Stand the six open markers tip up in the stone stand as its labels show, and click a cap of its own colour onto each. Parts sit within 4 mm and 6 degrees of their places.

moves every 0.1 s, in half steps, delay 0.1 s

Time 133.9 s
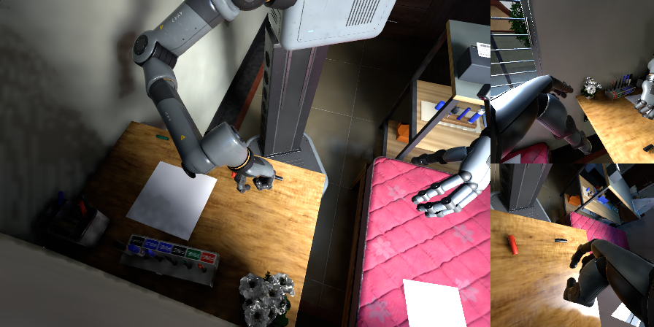C560 R506666325489595470586524544010t518528607i526564609m506544574r487540566e442612395 L590625309437577508534518592096t517513622i529394623m506393625r482393621e679573397

R559520535527476510500
R556520531527476510500
R553520529527476510500
R549522527529478511500e557532448
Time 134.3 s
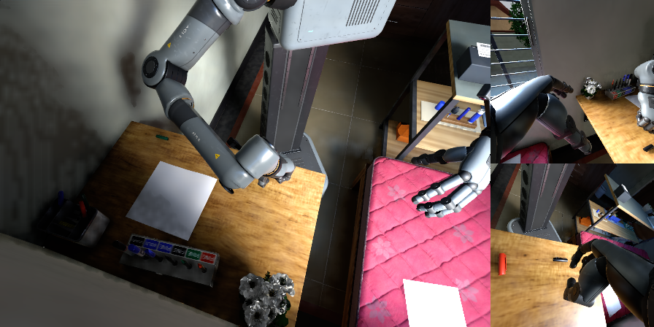C560 R519671334486598487575519564010t518528607i526564609m506544574r487540566e450617382 L590625309437577508534518592096t517513622i529394623m506393625r482393621e679573397

R548524526529478511500
R543526522526478512500
R531528518519484507500
R519528512510492504500
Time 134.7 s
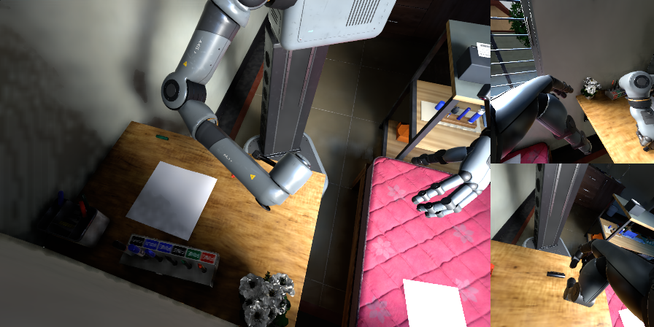C560 R529676340477597505561511579010t518528607i526564609m506544574r487540566e463623371 L591625309437577508534518592096t517513622i529394623m506393625r482393621e679573397

R508518505504496500500
hold
hold
R499500502
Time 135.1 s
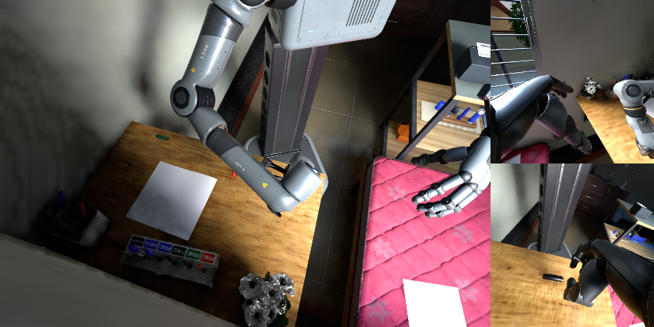C560 R531680341476597509557507582010t518528607i526564609m506544574r487540566e467625369 L590625309437577508534518592096t517513622i529394623m506393625r482393621e679573397

hold
R500500500
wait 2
R485512505500502500500
R472526511500504500500
R479532508
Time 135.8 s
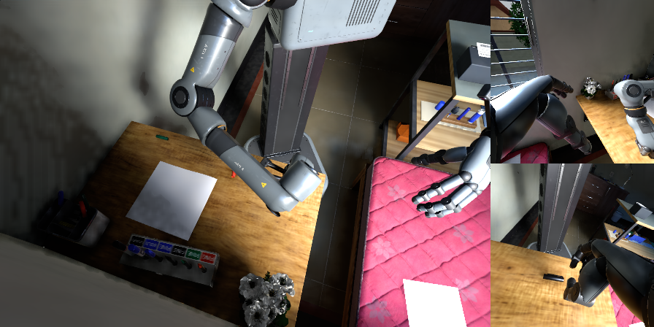C560 R530681342476597509558507581010t518528607i526564609m506544574r487540566e466624370 L591625309437577508534518592096t517513622i529394623m506393625r482393621e679573397

R492532502
R500530500
R502528501t500503500i500497500
R502520501t500505500i500495500
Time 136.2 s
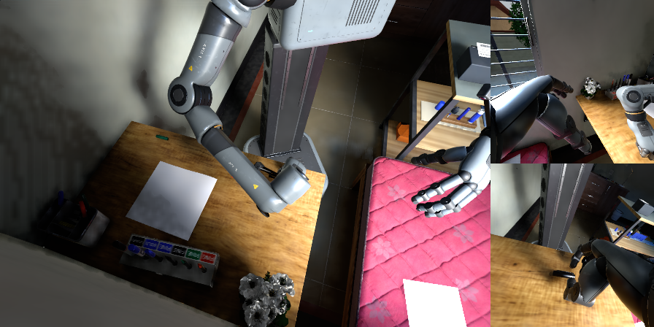C560 R527688343476597509559507580010t518528607i526564609m506544574r487540566e465625372 L590625309437577508534518592096t517513622i529394623m506393625r482393621e679573397

R500512500i500495500
R500506500i500495500
R498504499i500495500
R498504499499500502500t500497500i500499500
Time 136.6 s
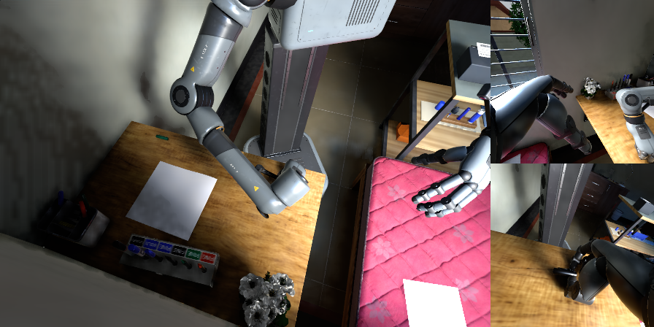C560 R528691343476597509559507580003t518532607i525559609m506544574r487540566e466626372 L590625309437577508534518592096t517513622i529394623m506393625r482393621e679573397

Rt500499499i500499499m500500499r500500499
Rt500501499i500498499m500500497r500500497
hold
R498500499t500504499i500497499m500500497r500500497
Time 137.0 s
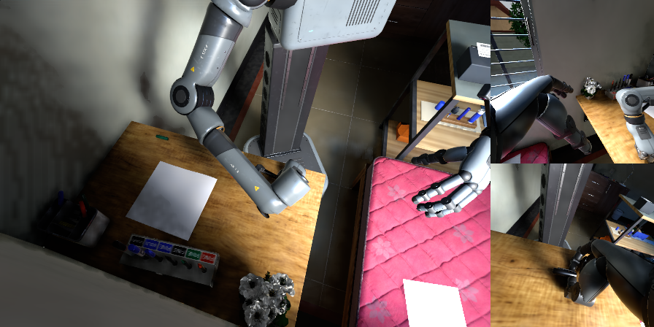C560 R528691343475597509559508580003t518531607i525557608m506544573r487540565e466626372 L591625309437577508534518592096t517513622i529394623m506393625r482393621e679573397

R498494499m500500497r500500497
R498486499m500500497
R500478500t501502500i500498500m500500497r500500497
R500472500r500501498
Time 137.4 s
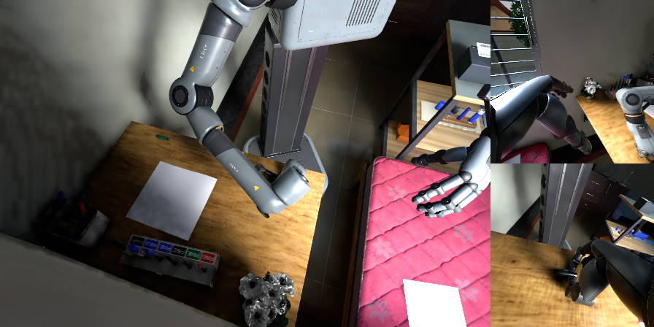C560 R527690343475596509559508580001t517532607i525556608m506544569r487540562e465625372 L590625309437577508534518592096t517513622i529394623m506393625r482393621e679573397

R493464496496504495500r500501499
R485456490489508491500e470488521
R475452484482514487500t500502499m500500501r500500501
R466448476478518482500
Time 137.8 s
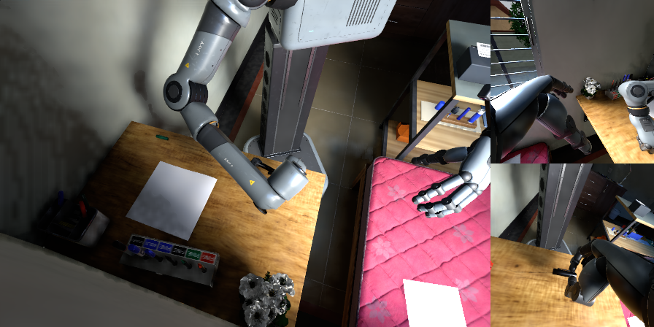C560 R526682342479598505562509578002t517532607i525556609m506544568r487541560e461623373 L591625309437577508534518592096t517513622i529394623m506393625r482393621e679573397

R460448470477520481500
R455450467476520482500
R453452463476520482500t501503499i500497499
R449452461475520484500t501504499m500500499
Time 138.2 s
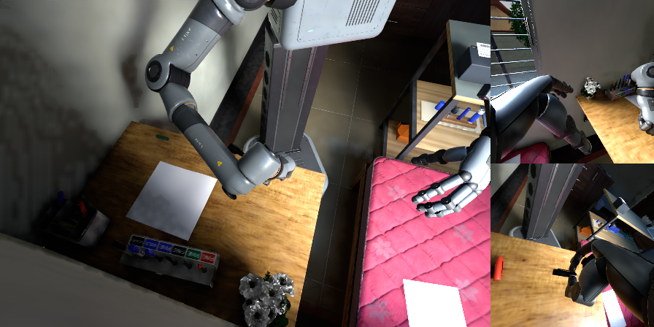C560 R518671335492599490574512567002t517532607i525556609m506544569r487541561e449617383 L590625309437577508534518592096t517513622i529394623m506393625r482393621e679573397

R446454459474520486500r500500499e470480555
R444454457474520486500t501505498i500496498m500500498r500501498
R444458457471518489500
R445460456469518490500m500500498
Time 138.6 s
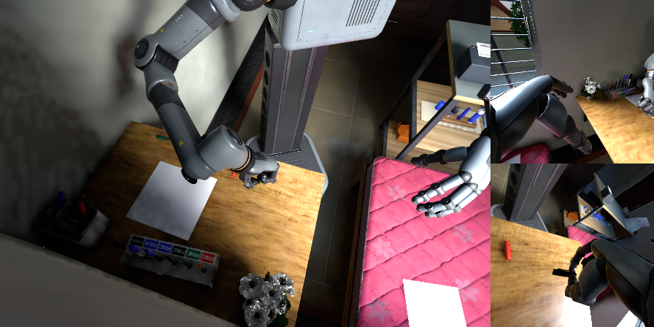C560 R507660325502596471584514552001t517533607i525556609m506544567r487541560e442612395 L590625309437577509534518592096t517513622i529394623m506393625r482393621e679573397

R445462456468518491500t501504499r500500499
R444464457468518494500
R446468459467518496500
R447472460467516496500
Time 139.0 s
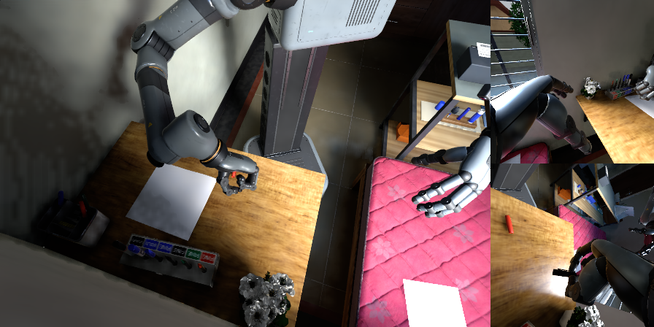C560 R495651314503586449592518536001t517533607i525556609m506544566r487542558e440610405 L590625309437577508534518592096t517513622i529394623m506393625r482393621e679573397

R448474462467518496500e518522540
R450476463467518496500
R454480464470520495500
R456484465471522493500
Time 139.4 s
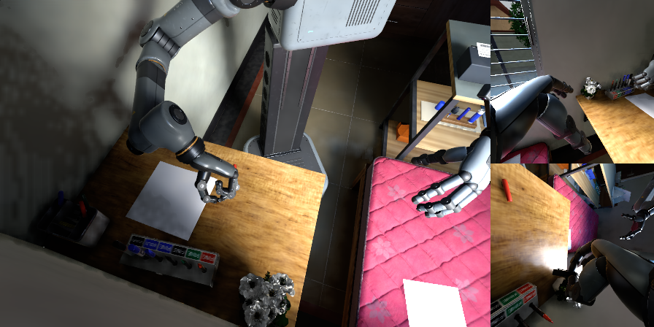C560 R483645305498571430596521519001t517533608i525556609m506544566r487542558e443614414 L590625309437577508534518592096t517513622i529394623m506393625r482393621e679573397

R457486468471524493500
R461488468474524493500
R463490469475526491500
R466494471476528489500
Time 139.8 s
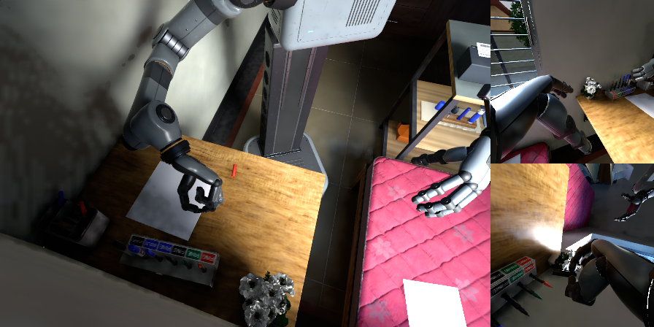C560 R473641297489556418599517498001t517533608i525556609m506544566r487542558e448620419 L590625309437577508534518592096t517513622i529394623m506393625r482393621e679573397

R468496475478528491500
R471496475480530490500
R473496476481530488500
R476498478483530489500
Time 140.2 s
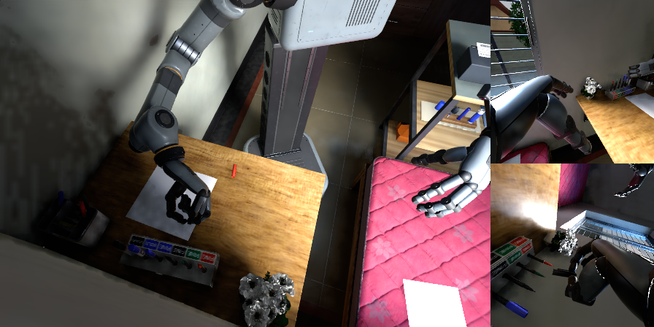C560 R466639290474543413597507475001t517533608i525556609m506544566r487542558e456626421 L590625309437577508534518592096t517513622i529394623m506393625r482393621e679573397

R478500479485532490500
R480502480485532490500
R482502479485532490500e545530493
R482504479485532490500
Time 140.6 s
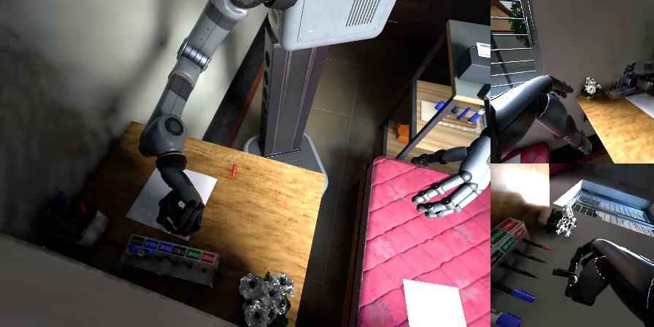C560 R460639285458536417588494453001t517533608i525556609m506544566r487542558e463632421 L590625309437577508534518592096t517513622i529394623m506393625r482393621e679573397

R482504479486534489500
R482506479488534490500
R485508479486532491500
R486510477488532493500
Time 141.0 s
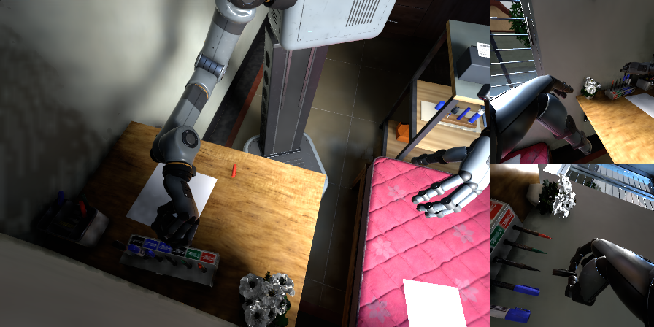C560 R455640281440532426572481434001t517533608i525556609m506544566r487542558e476639417 L590625309437577508534518592096t517513622i529394623m506393625r482393621e679573397

R490514479492524495500
R493516481495514497500
R495512490498506499500i500497499
Rt501503499i500498500m500500501r500500501
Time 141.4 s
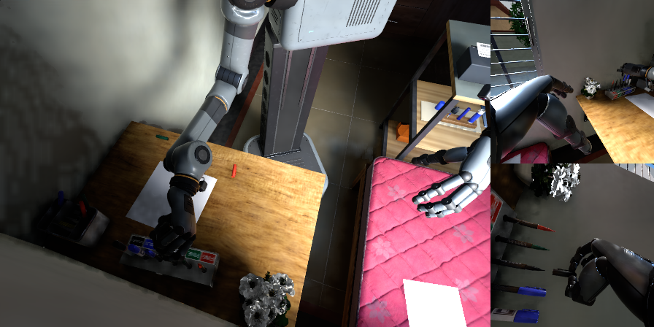C560 R452643276429530436558473423001t517533608i525556609m506544566r487542558e490644410 L591625309437577508534518592096t517513622i529394623m506393625r482393621e679573397

R500500500m500500502r500500502
hold
Ri500497498m500500502
hold
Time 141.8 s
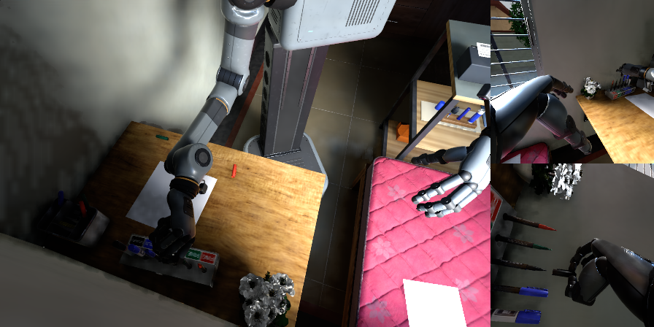C560 R452643276429530436558473423001t517533608i525556610m506544567r487542560e491644410 L590625309437577508534518592096t517513622i529394623m506393625r482393621e679573397

hold
R499504502498500499500
R499510502497500498500
R499512502
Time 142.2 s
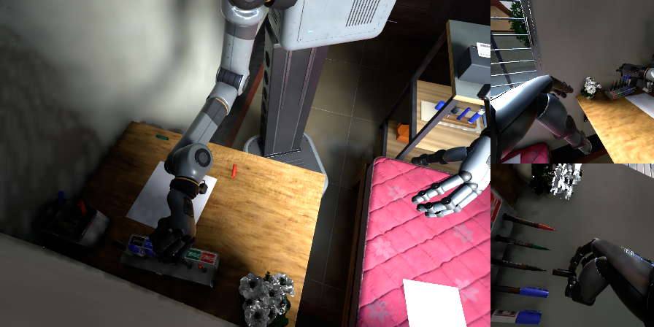C560 R452643276429530436558473423001t517533608i525556609m506544568r487542560e490644410 L590625309437577508534518592096t517513622i529394623m506393625r482393621e679573397

R499512502
R500514500
R500516500
R500520500
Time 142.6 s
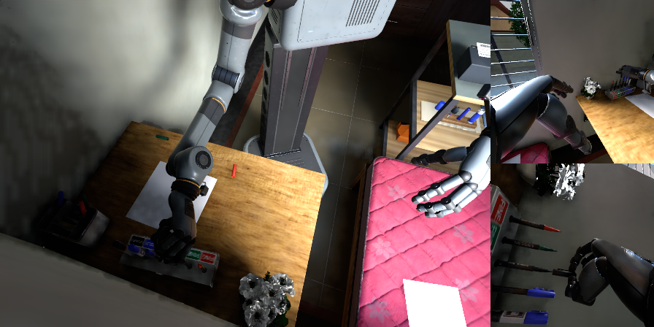C560 R452646276429529436558472423001t517533608i525556609m506544568r487542560e486643411 L590625309437577508534518592096t517513622i529394623m506393625r482393621e679573397

R500522500
R500524500
R499524502501500498500
R499518502
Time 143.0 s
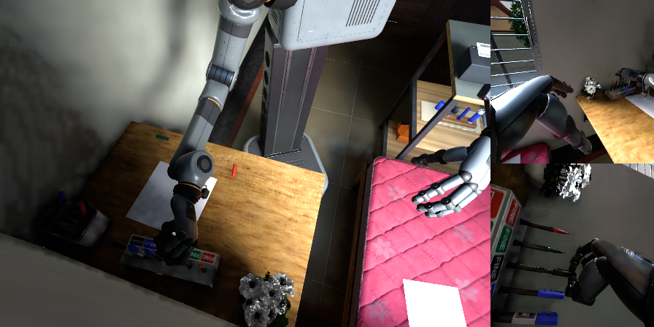C560 R452651276429529436558472423001t517533608i525556609m506544568r487542560e482642412 L590625309437577508534518592096t517513622i529394623m506393625r482393621e679573397

R500512500
hold
hold
hold
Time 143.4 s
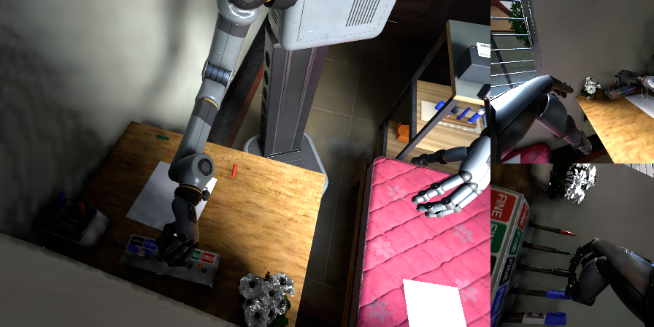C560 R452654276430530436558472423001t517533608i525556609m506544568r487542560e479641413 L590625309437577508534518592096t517513622i529394623m506393625r482393621e679573397

R500502500t501502499i500499499
Rt499500500i500499500
R499500502t500499500i500501500
R499496502t500498500i500502500
R500488500t500497500i500503500
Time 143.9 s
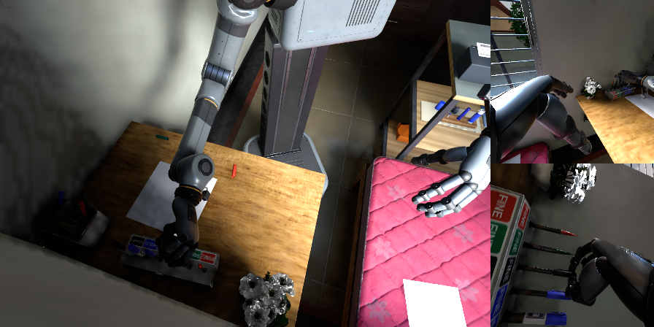C560 R452654276430530436558472423002t516532608i525557609m506544568r487542560e479641413 L590625309437577508534518592096t517513622i529394623m506393625r482393621e679573397

R501482498t500497500i500503500
R504478498i500505500m500500502r500499502
R506474494t501500500m500500504r500499504
R512482484m500500505r500499505
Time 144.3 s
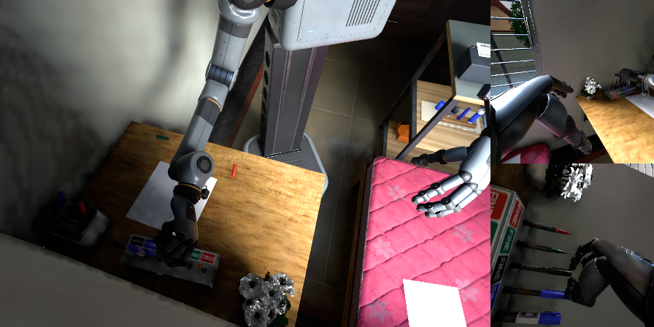C560 R452651276430530436558472423007t517529608i525560609m506544569r487542560e483642412 L590625309437577508534518592096t517513622i529394623m506393625r482393621e679573397

R518496478m500500504r500499504
R512508484
R504516493r500500502
R499524502m500500501r500500501
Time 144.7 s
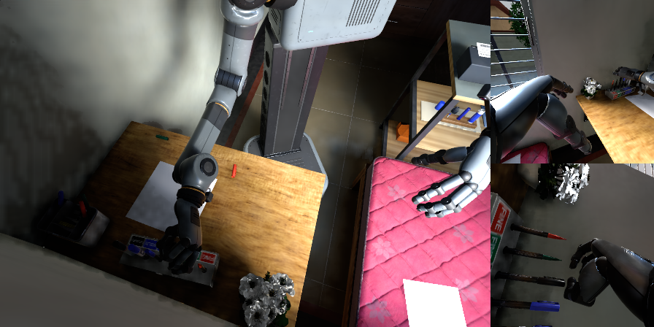C560 R455649273429530436558472423008t517529608i525563609m506544574r487540566e489644408 L591625309437577508534518592096t517513622i529394623m506393625r482393621e679573397

R498530503
R499532502
R498534499501500498500t505497501
R498532499t505496502
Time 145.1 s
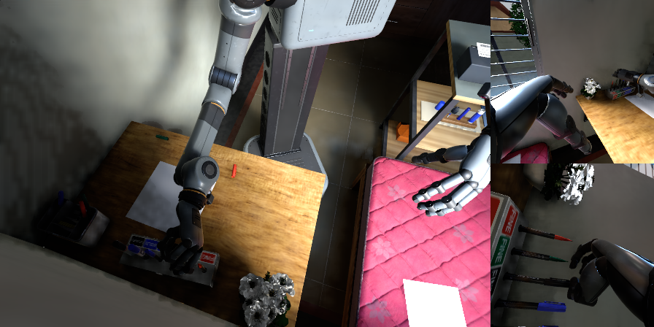C560 R455652273429529436558471424005t512532606i525563609m506544575r487540567e484643409 L591625310437577508534518592096t517513622i529394623m506393625r482393621e679573397

R498528499
Rt508495503
Rt510494503
Rt512494503
